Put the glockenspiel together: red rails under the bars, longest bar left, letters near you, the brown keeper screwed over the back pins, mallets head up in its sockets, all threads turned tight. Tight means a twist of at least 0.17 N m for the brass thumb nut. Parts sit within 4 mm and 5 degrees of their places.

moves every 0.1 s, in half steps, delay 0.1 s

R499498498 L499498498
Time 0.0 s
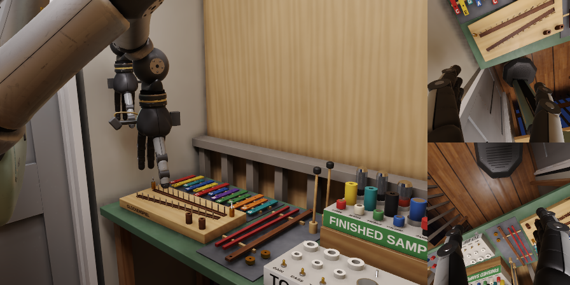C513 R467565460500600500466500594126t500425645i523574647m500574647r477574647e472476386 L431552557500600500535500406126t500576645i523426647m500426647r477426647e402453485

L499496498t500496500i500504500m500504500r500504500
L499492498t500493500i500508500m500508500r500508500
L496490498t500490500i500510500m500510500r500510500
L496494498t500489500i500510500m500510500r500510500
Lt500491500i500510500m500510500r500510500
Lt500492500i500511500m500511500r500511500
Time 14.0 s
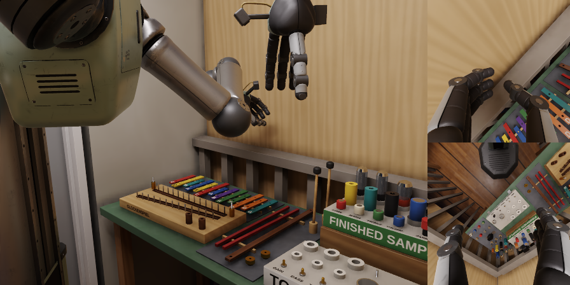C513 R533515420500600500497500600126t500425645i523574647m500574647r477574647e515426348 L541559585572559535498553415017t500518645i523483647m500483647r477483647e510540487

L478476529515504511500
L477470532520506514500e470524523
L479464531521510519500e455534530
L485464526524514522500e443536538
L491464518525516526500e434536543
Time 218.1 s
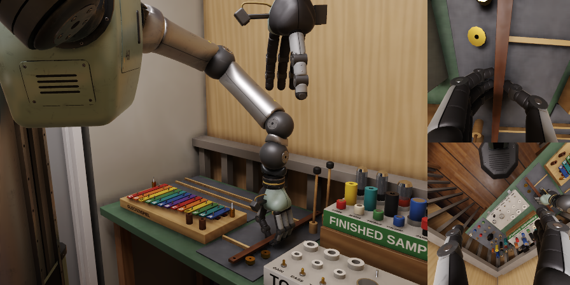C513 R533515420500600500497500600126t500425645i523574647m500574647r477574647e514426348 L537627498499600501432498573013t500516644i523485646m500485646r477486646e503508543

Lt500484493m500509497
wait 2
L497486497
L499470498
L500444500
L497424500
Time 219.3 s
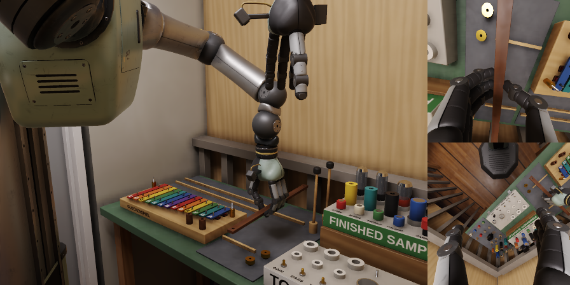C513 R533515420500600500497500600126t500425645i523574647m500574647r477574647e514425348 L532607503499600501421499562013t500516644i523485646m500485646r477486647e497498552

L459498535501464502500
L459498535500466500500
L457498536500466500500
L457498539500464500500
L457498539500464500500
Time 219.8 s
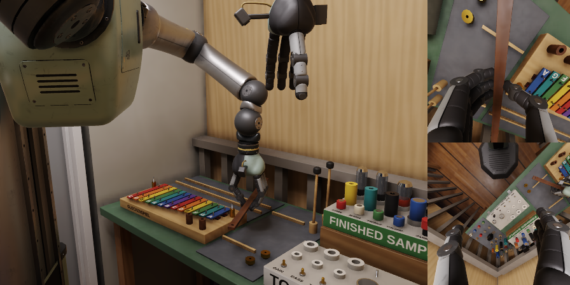C513 R533515420500600500497500600126t500425645i523574647m500574647r477574647e514425348 L520607513499600500405499532013t500516644i523485646m500485646r477486647e483497561

L457498539500466500500
L458496538500466500500
L457498539501464502500
L455498540501464502500
L458498540502466499500
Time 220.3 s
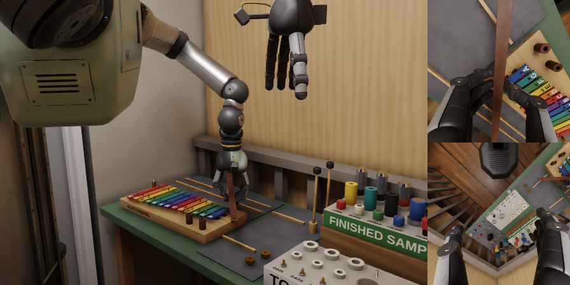C513 R533515420500600500497500600126t500425645i523574647m500574647r477574647e514425348 L509607525498600500400498499013t500516644i523485646m500485646r477486647e469493567

L458498543502464499500
L456498545500464500500
L456496545500466500500
L458496543500466500500
L458498543500464500500
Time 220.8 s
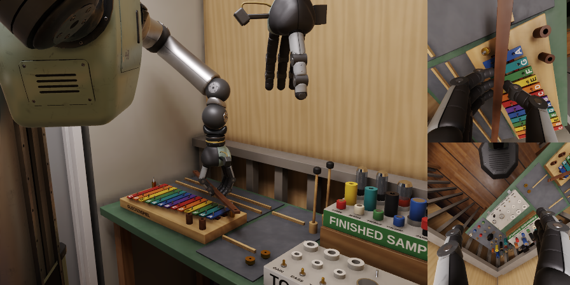C513 R533515420500600500497500600126t500425645i523574647m500574647r477574647e515426348 L496606538499600500407499463013t500516644i523485646m500485646r477486647e451487571

L456498545500464500500
L456498545500466500500
L456498545502464499500
Re503502503 L460498542502466499500e456486498
L470502530500476500500
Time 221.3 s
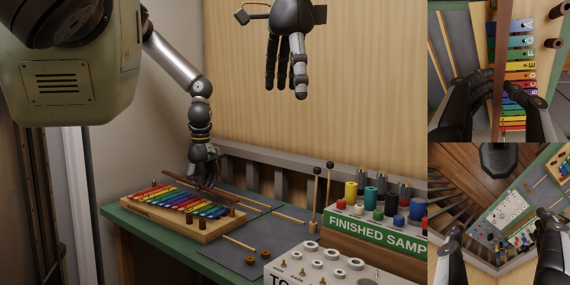C513 R533515420500600500497500600126t500425645i523574647m500574647r477574647e515426348 L486606550499600501423500436013t500516644i523485646m500485646r477486647e440482571

L483506517500486500500
L489506509
L495502504500498500500
L497498500500498500500t500485494
hold
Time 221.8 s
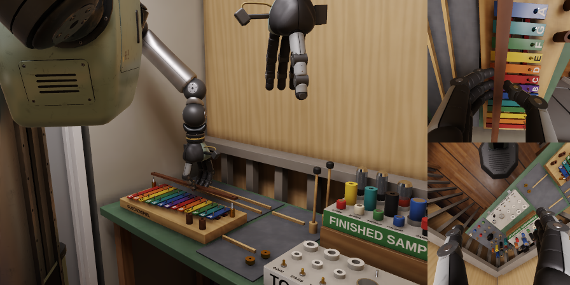C513 R534515420500600500497500600126t500425645i523574647m500574647r477574647e515426348 L483608554499600500430499429013t500516644i523485646m500485646r477486647e436481570

L497498497
hold
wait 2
L496500495
L492500494501500502500
L493502495
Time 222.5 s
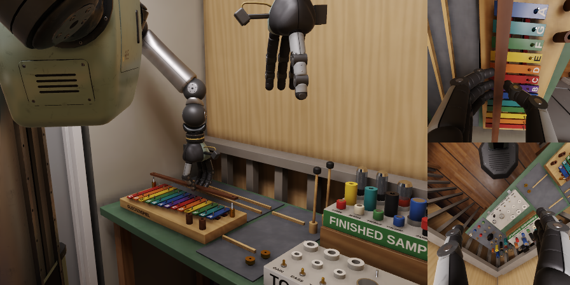C513 R533515420500600500497500600126t500425645i523574647m500574647r477574647e515426348 L482608553499600500430499428013t500516644i523485646m500486646r477486646e436481570

L497504497
L499506498
L499506498
L499504498
L499502498
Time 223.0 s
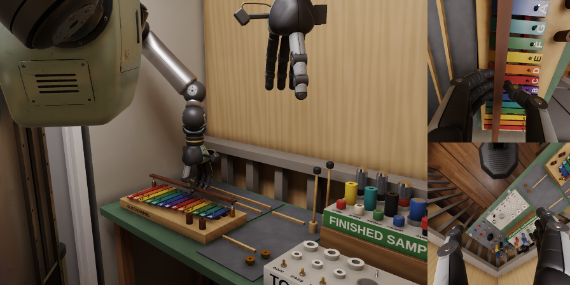C513 R533515420500600500497500600126t500425645i523574647m500574647r477574647e515426348 L482610553498600501430499428013t500516644i523485646m500486646r477486646e437481571

L497500497t500485494i500509497r500510496
L496500498
L497500497
L500500494
L500500497
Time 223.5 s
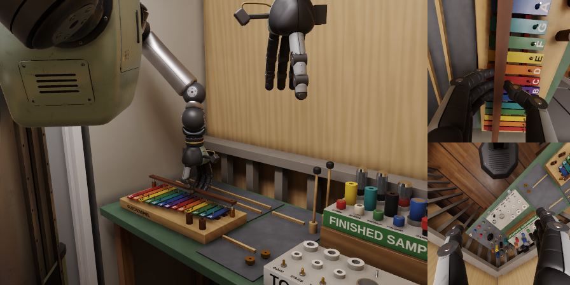C513 R533515420500600500497500600126t500425645i523574647m500574647r477574647e515426348 L482611553498600501430499428013t500516644i523485646m500486646r477486646e438482571

L500502500
L497502500
L497502497
hold
hold
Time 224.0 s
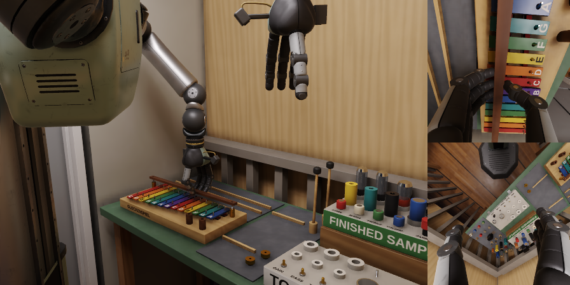C513 R533515420500600500497500600126t500425645i523574647m500574647r477574647e515426348 L482612553498600501430499429013t500516644i523485646m500486646r477486646e439482571

hold
L497502500
L497506500
L497510497
L497512497
L499508498
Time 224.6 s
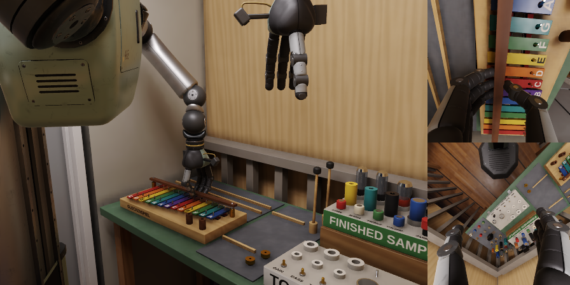C513 R533515420500600500497500600126t500425645i523574647m500574647r477574647e515426348 L482613553498600501430499429013t500516644i523485646m500486646r477486646e440483571

L499504498
L497502497
hold
hold
L499500498t500493498i500504499m500504499r500505499
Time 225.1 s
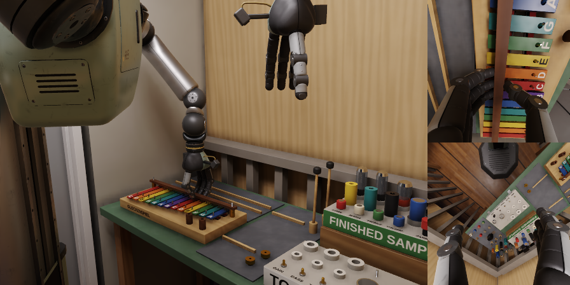C513 R533515420500600500497500600126t500425645i523574647m500574647r477574647e515426348 L482615553498600501430499429013t500516644i523485646m500486646r477486646e441483571

Lt500501500i500501500m500501500r500501500
Li500499500m500499500r500499500
Lm500499500
Lt500500499i500499500m500499500r500499500
Lt500501500i500498500m500498500r500498500
Lt500505500i500495500m500495500r500494500
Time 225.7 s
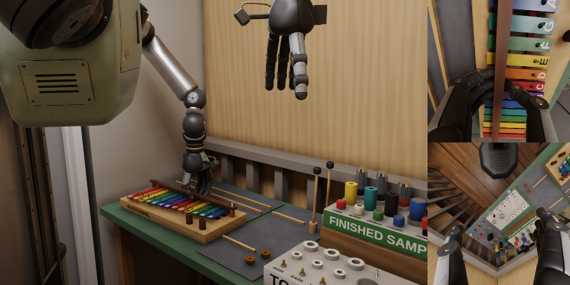C513 R533515420500600500497500600126t500425645i523574647m500574647r477574647e515426348 L482615553498600501430499429017t500518645i523484646m500484646r477485647e441484571

Lt500509500i500492500m500492500r500491500
Lt500508500i500493500m500493500
Lt500505500m500495500
hold
Li500499500
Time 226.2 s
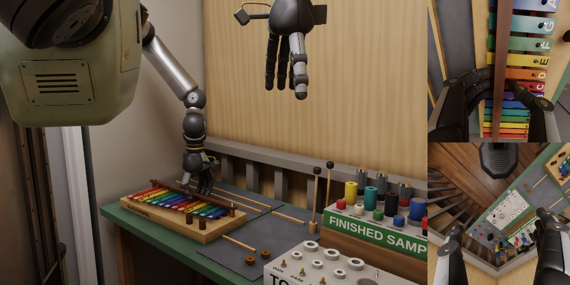C513 R533515420500600500497500600126t500425645i523574647m500574647r477574647e515426348 L482615553498600501430499429033t500527645i523476647m500476646r477476647e441484571

L497492497
L497480497
L504470486500506500500
L513468466500518500500
L523476441500532500500
L532490420500542500500
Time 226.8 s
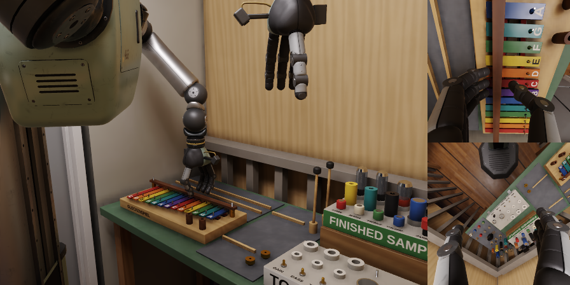C513 R533515420500600500497500600126t500425645i523574647m500574647r477574647e515426348 L484609548498600501424499435034t500527645i523475647m500475646r477475647e441483571

L541496406500550500500
L539500404500552500500
L539500404500552500500
L538500402500550500500
L540498401499550498500e600536473
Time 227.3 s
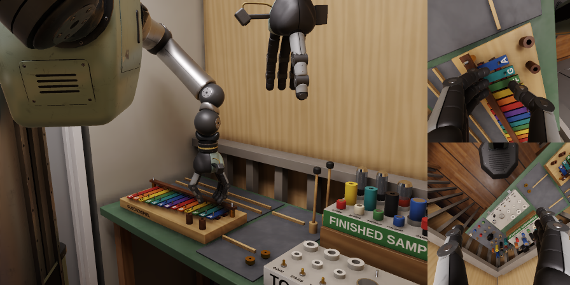C513 R534515420500600500497500600126t500425645i523574647m500574647r477574647e515426348 L494609526498600501404499472034t500527645i523475647m500475646r477475647e457491570

L539498404499550498500
L539498407500550500500
L538500402501552502500
L539500404500550500500
L541500403500552500500e598524433
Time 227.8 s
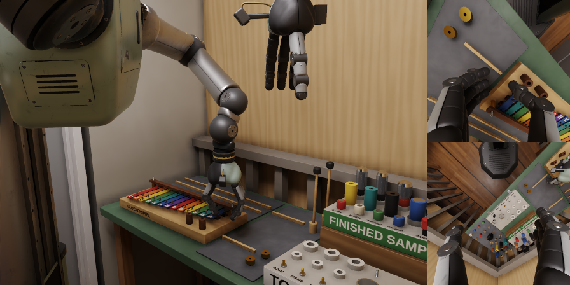C513 R533515420500600500497500600126t500425645i523574647m500574647r477574647e515426348 L505610500499600501402498520034t500527645i523475647m500475646r477475647e485501559

L538500405500552500500e595518423
L539500404500552500500e586516419
L534514416500544500500e567520425
L524536438500532500500
L512544464500518500500
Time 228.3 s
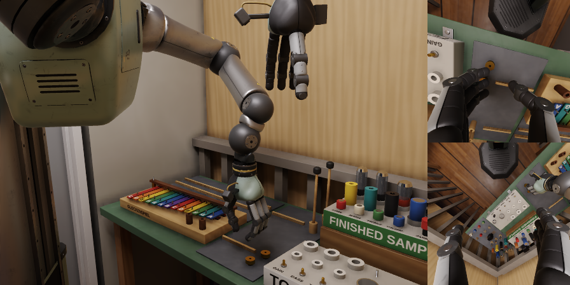C513 R534515419500600500497500600126t500425645i523574647m500574647r477574647e515426348 L518613474498600501424498565034t500527645i523475647m500475646r477475647e510508536

L506534485499508498500
R496498501 L497522497
L497510500
hold
L499500498
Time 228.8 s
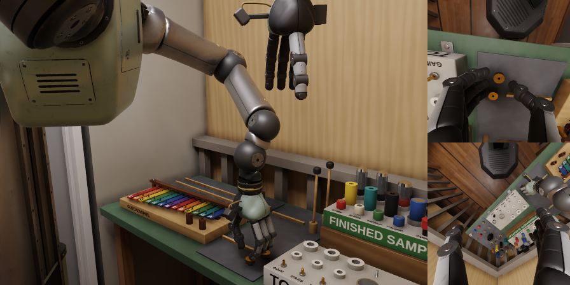C513 R533515420500600500497500600126t500425645i523574647m500574647r477574647e515426348 L519620471499600501428498570034t500527645i523475647m500475646r477475647e510512533

hold
hold
hold
hold
hold
L498506501
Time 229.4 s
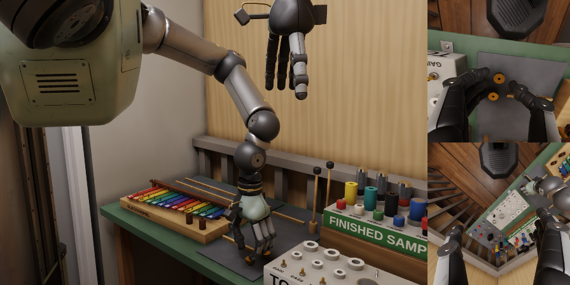C513 R533515420500600500497500600126t500425645i523574647m500574647r477574647e515426348 L519620471499600501428498570034t500527645i523475647m500475646r477475647e510512533

L498514501
L498524501
L500528503
L498522501
L497514500
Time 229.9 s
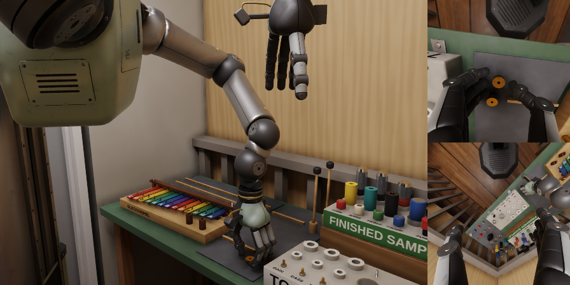C513 R533515420500600500497500600126t500425645i523574647m500574647r477574647e515426348 L519626472499600501428498570034t500527645i523475647m500475646r477475647e510514532

L499506498
L499502498
hold
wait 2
Lt500497500i500503500m500503500r500504500
Lt500493500i500507500m500506500r500507500
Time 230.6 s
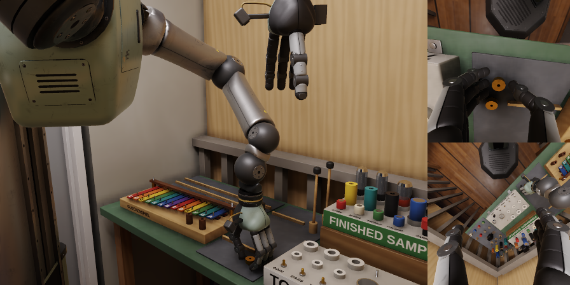C513 R533515420500600500497500600126t500425645i523574647m500574647r477574647e515426348 L519627471499600501428498570034t500527645i523475647m500475646r477475647e509516532

Lt500490500i500510500m500510500r500505500
Lt500495500i500505500m500504500r500506500
Lt500495500i500505500m500505500r500506500
Lt500496498i500501499m500502499r500503499
Lt500487495i500506498m500507498r500505498
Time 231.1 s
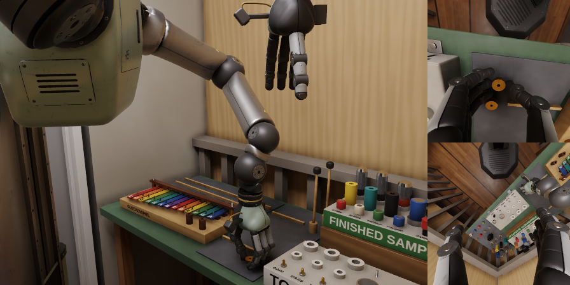C513 R533515420500600500497500600126t500425645i523574647m500574647r477574647e515426348 L519627471499600501428498570021t500520645i523484647m500481647r477484647e509516532

Lt500480491i500509496m500512496r500508496
Lt500481491i500509497m500514495r500508497
Lt500483492i500507497m500518493r500507497
Lt500487495i500504499m500522492r500504499
Lt500489496
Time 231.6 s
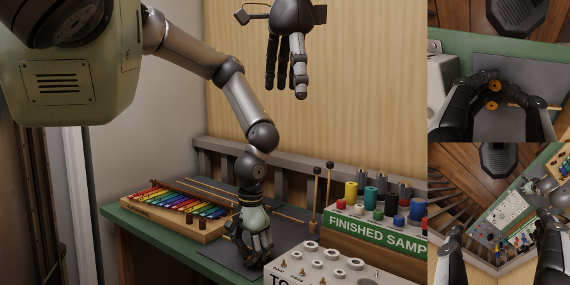C513 R533515420500600500497500600126t500425645i523574647m500574647r477574647e515426348 L519627471499600501428498570017t500512642i523494643m500477648r477493643e509516532

Lt500490497i500500501
L499492498t500491497m500521493r500499501
L499482498t500492497i500499501m500517495
L497460500t500493497i500498501m500515495r500498501e506478508
L497434500t500494498i500498501r500497501e510462512
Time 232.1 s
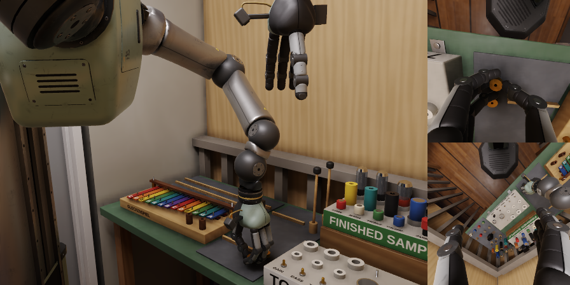C513 R533515420500600500497500600126t500425645i523574647m500574647r477574647e515426348 L519623471499600501428499570018t500514643i523494644m500478648r477493643e510513533

L491420511500494500500t500496499i500497501m500514496e501456526
L478422529500486500500t500496499r500497501e482458544
L463444552500476500500m500516495r500499501e461466559
L450472574500466500500m500514496r500499501e439476567
L442492586501460502500t500495498m500513496
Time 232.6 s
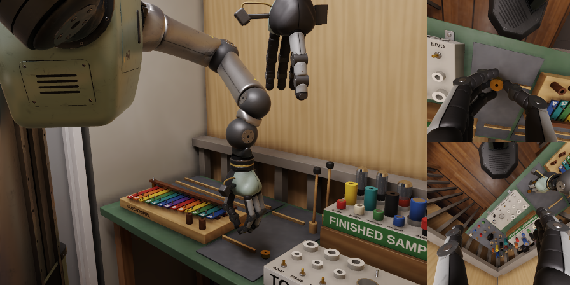C513 R533515419500600500497500600126t500425645i523574647m500574647r477574647e515426348 L514607480499600500419499559018t500516645i523491644m500480648r477490645e506504542

L443498585500460500500m500511496r500499500
L443498585500460500500t500495499i500499501
L443498585500460500500m500512496
L443498585500460500500
L442496586502460499500
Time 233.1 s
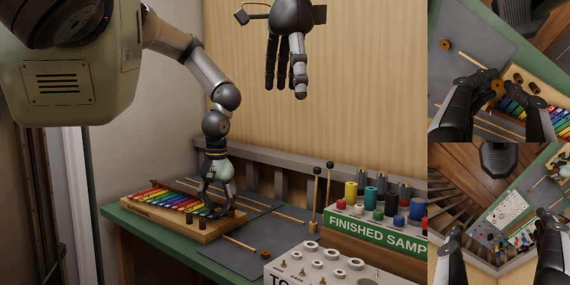C513 R533515420500600500497500600126t500425645i523574647m500574647r477574647e515426348 L496606506499600500402499520019t500518645i523490645m500481647r477490645e473497565

L442496583502462499500t500494498i500499500m500510497
L445496583500462500500t500495498m500509497r500499501
L443496587500460500500
L442498586500460500500t500496498i500499500
L443498582500460500500
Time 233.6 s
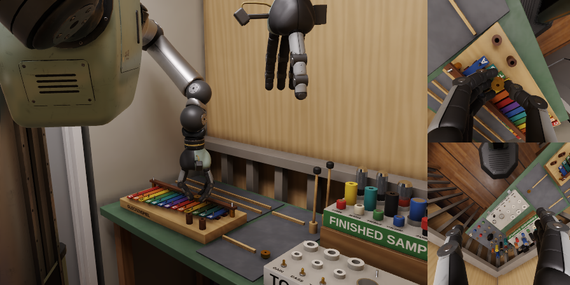C513 R533515420500600500497500600126t500425645i523574647m500574647r477574647e515426348 L482606528500600501401500487019t500518645i523489645m500481647r477488646e448487571

L442496586500460500500t500495498m500510497e410460492
L445496583502460499500t500493498i500501500e416466487
L442496586502460499500t500492497m500511496r500501499e429468484
L443496585500460500500t500491497r500502499e445470484
L440498587500460500500t500492497e445478481
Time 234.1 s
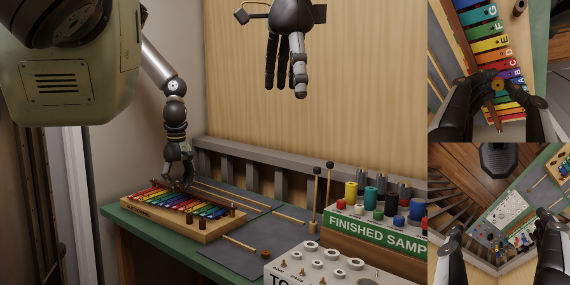C513 R533515420500600500497500600126t500425645i523574647m500574647r477574647e515426348 L466605551499600501413500451019t500518645i523490645m500481647r477489645e425475568

L444496586500460500500
L442496583500460500500
L442496586503460500500
L443496585503462500500
L445496583500462500500e479500491
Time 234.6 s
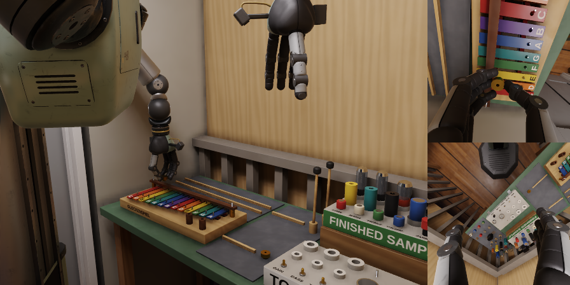C513 R533515420500600500497500600126t500425645i523574647m500574647r477574647e515426348 L451605575499600501438500422019t500517645i523490645m500481647r477490645e413470564

L450496574500464500500e485508494
L460496558500472500500
L473498536500484500500
L487498516503492500500
L494496505503496500500
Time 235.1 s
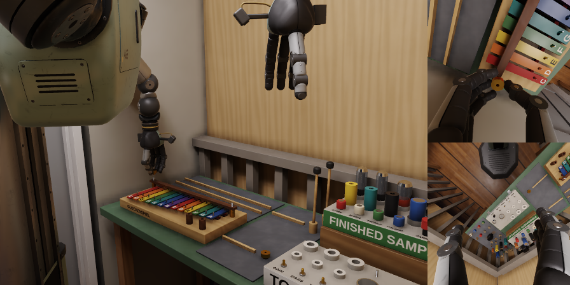C513 R533515420500600500497500600126t500425645i523574647m500574647r477574647e515426348 L440604591499600500459500409019t500517645i523490645m500481647r477490645e409470562

L496496501500498500500
hold
hold
hold
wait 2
L497504497
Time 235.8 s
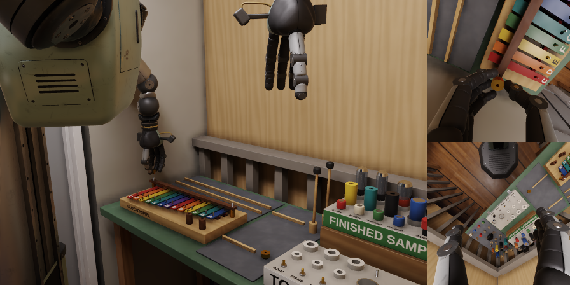C513 R533515420500600500497500600126t500425645i523574647m500574647r477574647e515426348 L440604591499600501461500408019t500517645i523490645m500481647r477490645e409470562

L497510497
L497510497
L496506498
L499504498
L499504498
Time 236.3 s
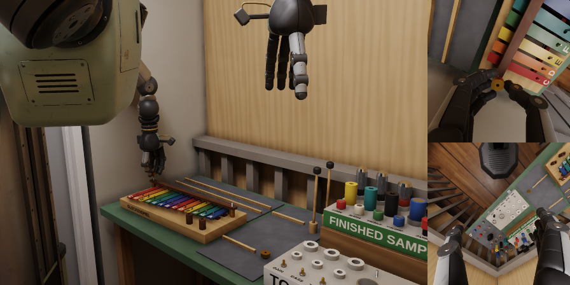C513 R533515420500600500497500600126t500425645i523574647m500574647r477574647e515426348 L440607591499600501461500408019t500517645i523490645m500481647r477490645e410471563

L497504497
L497504497
L499504498
L499504498
hold
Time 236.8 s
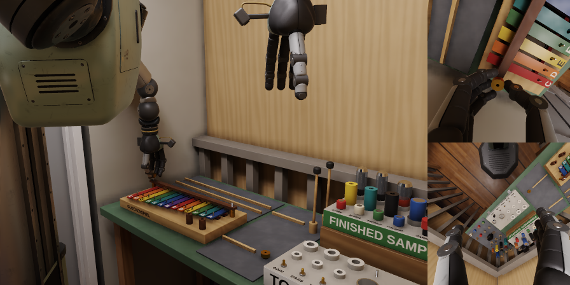C513 R533515420500600500497500600126t500425645i523574647m500574647r477574647e515426348 L440608591499600501461500408019t500517645i523490645m500481647r477490645e411472563

hold
L497498497
hold
hold
L499502498
L499506498
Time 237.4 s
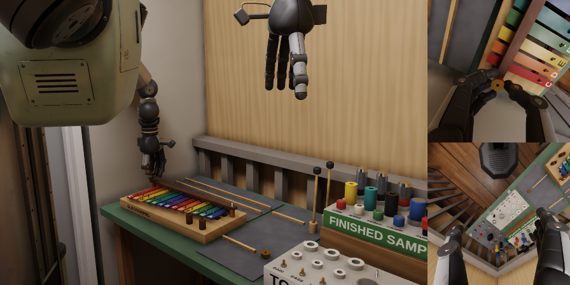C513 R533515420500600500497500600126t500425645i523574647m500574647r477574647e515426348 L440609591499600501461500408019t500517645i523490645m500481647r477490645e411472564

L499504498
hold
hold
L497500497500544500500
L497500497500590500500
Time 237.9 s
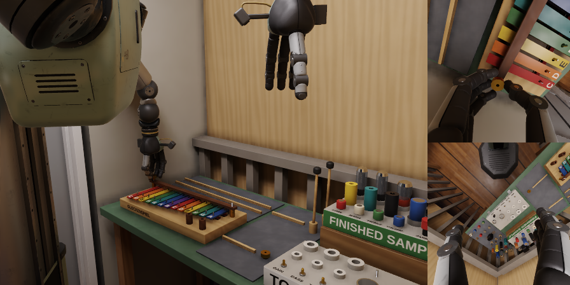C513 R533515420500600500497500600126t500425645i523574647m500574647r477574647e515426348 L440610591499600501458500409018t500517645i523490645m500481647r477490645e412473564

L497500497500608500500
L499500496500604500500t500493498i500501499m500513496e525492508
L499500496500606500500
L498500494500606500500
L498500494500608500500t500492498
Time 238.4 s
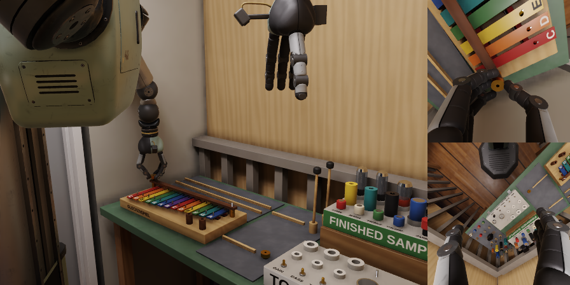C513 R533515420500600500497500600126t500425645i523574647m500574647r477574647e515426348 L440610592499600501401499487018t500517645i523491645m500481647r477490645e418469566

L499502493500606500500
L498502491500608500500e521500506
L498500491500606500500e517498504
L498500491500606500500e519498504
L498502491500604500500t500493497i500499501m500510497e519498504
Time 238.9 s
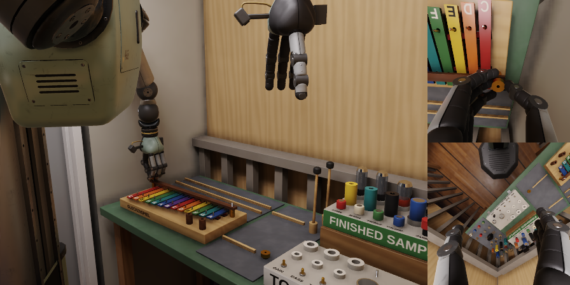C513 R533515420500600500497500600126t500425645i523574647m500574647r477574647e515426348 L440609592499600501436498577018t500518645i523491644m500482647r477490645e424467567

L498502491500608500500m500509497r500499500
L498502491500598500500
L498502491498562501500t500491497
L498502491497524500500t500488496i500501499m500509497r500501500
Lt500487496i500502499m500509497r500502500
